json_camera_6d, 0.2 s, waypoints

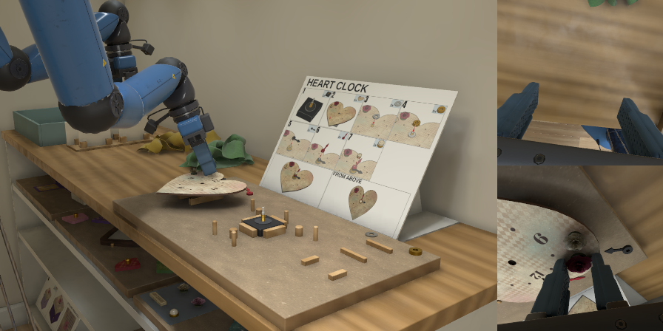R -90 3 1217, 36 90 26, -7 -25 96, 29. L -319 -163 1408, 9 96 27, 54 18 -82, 94. Base. Camera 384, -1 -97 -25
{"right": {"position": [-0.090, 0.003, 1.217], "rotation": [-0.930, 0.368, 0.025, -0.074, -0.253, 0.965], "gripper": 0.029}, "left": {"position": [-0.319, -0.163, 1.408], "rotation": [0.835, -0.221, 0.504, 0.543, 0.180, -0.820], "gripper": 0.094}, "base": [0.000, 0.000, 0.000]}

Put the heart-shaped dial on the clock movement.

{"right": {"position": [-0.070, -0.008, 1.185], "rotation": [-0.929, 0.369, 0.025, -0.073, -0.250, 0.966], "gripper": 0.021}, "left": {"position": [-0.319, -0.163, 1.408], "rotation": [0.835, -0.221, 0.504, 0.543, 0.181, -0.820], "gripper": 0.094}, "base": [0.000, 0.000, 0.000]}
